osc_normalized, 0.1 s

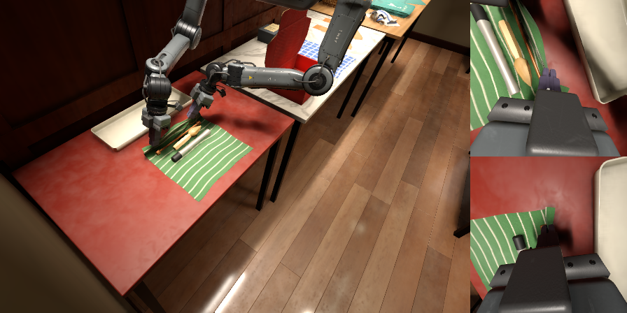R 523 -217 58, 30 -5 -95, -17 -99 0, 2. L 326 -187 60, 41 -34 -85, -64 -77 0, 2. Base. Camera 987 317 746, -60 -26 -75, -46 88 6

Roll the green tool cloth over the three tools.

[0.022, 0.124, 0.011, 0.000, 0.000, 0.000, 0.92, 0.023, 0.123, 0.008, 0.000, 0.000, 0.000, 0.93, 0.000, 0.000, 0.000]
